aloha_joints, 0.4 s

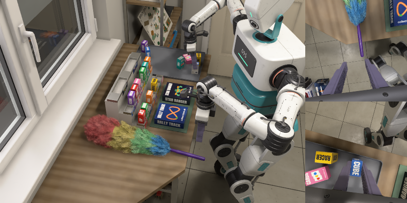R joints 78 104 -98 129 -92 81 44, 209 -417 59, -20 7 -98, 34 94 0, 28. L joints 99 54 -89 117 98 -94 37, 397 222 197, 0 0 -100, -45 -89 0, 50. Torso joints 353. Base. Camera 784 1121 1255, -15 -72 -67, -98 21 -1
[1.731, 0.948, -1.562, 2.047, 1.718, -1.648, 0.638, 0.39, 1.359, 1.807, -1.718, 2.252, -1.604, 1.417, 0.776, 0.22, 0.353, 0.000, 0.000, 0.000]

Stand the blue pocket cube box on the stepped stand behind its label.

[1.731, 0.949, -1.562, 2.047, 1.718, -1.648, 0.638, 0.39, 1.385, 1.834, -1.648, 2.275, -1.550, 1.497, 0.774, 0.20, 0.353, 0.000, 0.000, 0.000]
